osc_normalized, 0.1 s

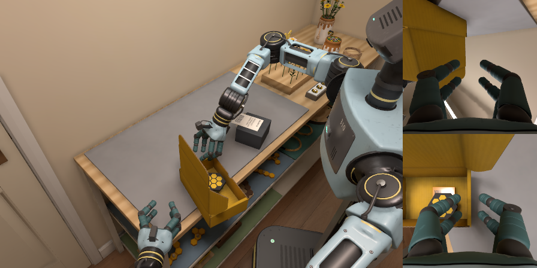R 494 -60 108, 37 30 -88, 63 -77 0, 31, tips 18 -23 131, 19 24 131, -19 23 131, -19 -23 131. L 559 217 159, 11 -98 -17, 99 11 1, 34, tips 18 25 131, 19 -25 131, -19 -25 131, -19 25 131. Base. Camera 381 615 846, 13 -72 -69, -98 -18 0

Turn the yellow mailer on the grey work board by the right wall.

[0.002, 0.001, -0.052, 0.000, 0.000, 0.000, 0.46, 0.000, 0.000, 0.000, 0.000, 0.000, 0.000, 0.000, 0.000, 0.000, 0.000, 0.000, 0.000, 0.000, 0.000, 0.000, 0.000, 0.000, 0.000, 0.39, 0.000, 0.000, 0.000, 0.000, 0.000, 0.000, 0.000, 0.000, 0.000, 0.000, 0.000, 0.000, 0.000, 0.000, 0.000]
